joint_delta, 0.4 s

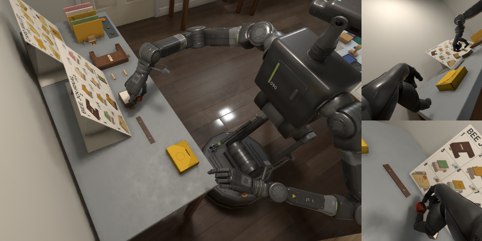R joints 43 53 -31 91 66 -67 -6, 547 -339 866, 0 0 -100, 91 42 0, 15, tips 17 26 106, 17 68 107, 6 44 66, -10 42 58, -22 41 53. L joints 1 52 -28 121 -28 0 71, 428 132 878, 59 -52 -62, -46 41 -79, 32, tips 15 -14 124, 15 -79 125, 6 -44 75, -10 -40 66, -22 -39 60. Torso joints 268. Base. Camera 755 302 1738, -32 -44 -84, -88 47 9

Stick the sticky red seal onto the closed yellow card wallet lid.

R520429437615382452675485t501505498i501494498m500500498r499501499l500500498 L499499500499500501500499t500500500i500500500m499500500r499500500l500500500 B500500500
